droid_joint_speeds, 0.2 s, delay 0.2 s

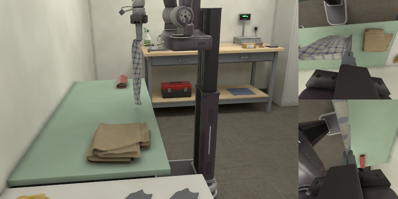R joints -42 13 1 126 -7 43 -42, 293 -6 610, 1 -11 -99, 100 -1 1, 6. L joints 9 -8 17 131 0 39 158, 295 227 617, 0 0 -100, 23 97 0, 3. Torso joints 948. Base. Camera 330 1670 759, -5 -95 -32, -100 6 -2

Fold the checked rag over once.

[-0.09, 0.03, -0.02, -0.05, -0.05, 0.11, 0.09, 0.95, 0.06, -0.02, 0.02, 0.03, 0.03, -0.04, 0.06, 0.98, 0.000, 0.000, 0.000, 0.00]
